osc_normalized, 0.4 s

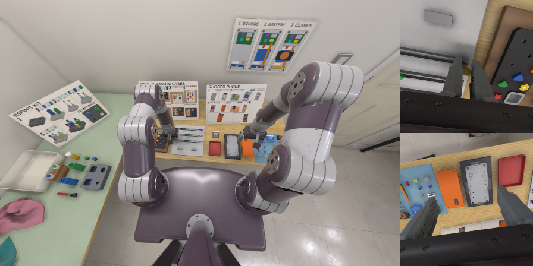R 336 -242 1050, 0 0 -100, 0 100 0, 94. L 423 218 850, 1 0 -100, 0 100 0, 17. Base. Camera 8 3 1709, 48 3 -88, 6 -100 0

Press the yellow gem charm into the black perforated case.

[-0.001, 0.002, 0.001, 0.000, 0.000, 0.000, -1.00, -0.085, 0.358, 0.055, 0.000, 0.013, -0.014, 0.99, 0.000, 0.000, 0.000]
